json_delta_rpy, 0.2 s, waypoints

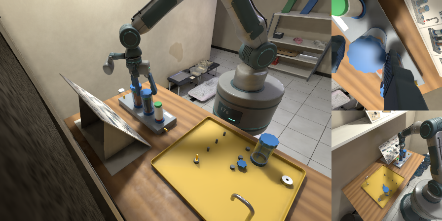R 560 -253 159, -1 0 -100, 69 -72 0, 63. Base. Camera 857 328 569, -47 -61 -64, -77 63 -4

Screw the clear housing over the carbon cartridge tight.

{"arm": {"position": {"x": 7.6, "y": 11.3, "z": 0.6}, "rotation": {"roll": 0.4, "pitch": -0.4, "yaw": 25.9}}, "base": {"forward": 0.5, "left": 0.6, "turn_left": 0.0}}
